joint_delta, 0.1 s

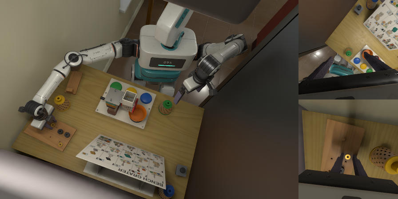R joints 111 64 -123 42 -74 88 -95, 459 -656 25, 0 0 -100, -94 35 0, 36. L joints 151 8 -117 63 -30 107 -101, 400 60 359, 0 0 -100, 50 -87 0, 128. Torso joints 330. Base. Camera 790 -242 1171, -40 13 -91, 2 99 13

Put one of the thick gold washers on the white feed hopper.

R497501501501501497500500 B500500500
